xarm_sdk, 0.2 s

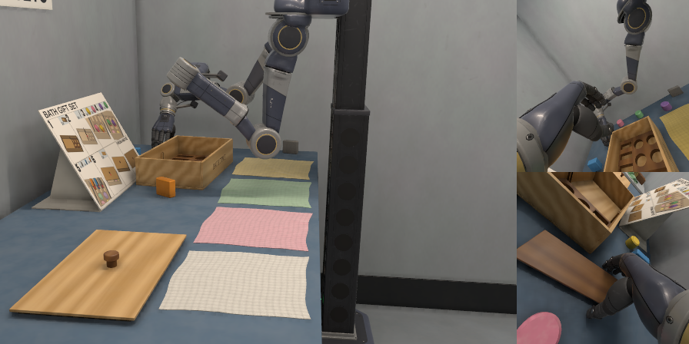R 546 -259 17, 0 0 -100, 2 100 0, 91, tips 15 -6 124, 21 100 125, 4 100 125, -12 101 122, -28 99 105. L 344 60 289, -1 -70 -71, 1 71 -70, 40, tips 15 -19 124, 21 -74 125, 4 -75 125, -12 -75 122, -28 -77 109. Base. Camera 34 1750 475, 8 -96 -26, -100 -8 2
right.set_servo_cartesian([545.8, -259.4, 16.5, -179.8, 0.0, 178.6])
right.set_gripper_position(809)
right.move_thumb(15.1, -6.1, 124.1)
right.move_index(20.8, 100.3, 125.3)
right.move_middle(4.0, 100.3, 125.2)
right.move_ring(-12.3, 100.5, 121.6)
right.move_little(-27.7, 98.9, 105.2)
left.set_servo_cartesian([343.8, 59.7, 288.6, -135.3, 0.0, 179.3])
left.set_gripper_position(356)
left.move_thumb(14.9, -19.1, 124.1)
left.move_index(21.0, -74.0, 125.3)
left.move_middle(4.3, -74.6, 125.0)
left.move_ring(-12.3, -75.0, 121.6)
left.move_little(-27.7, -77.1, 109.3)
base.move(0.0, 0.0, 0.0)

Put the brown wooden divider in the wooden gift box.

right.set_servo_cartesian([545.8, -259.3, 16.6, -179.8, 0.1, 178.6])
right.set_gripper_position(721)
right.move_thumb(15.1, -0.1, 124.1)
right.move_index(20.8, 95.3, 125.3)
right.move_middle(4.0, 95.3, 125.2)
right.move_ring(-12.3, 95.5, 121.6)
right.move_little(-27.7, 93.9, 107.2)
left.move_thumb(15.1, -19.0, 124.1)
left.move_index(20.9, -74.2, 125.3)
left.move_middle(4.2, -74.7, 125.0)
left.move_ring(-12.3, -74.8, 121.6)
left.move_little(-27.6, -77.4, 109.4)
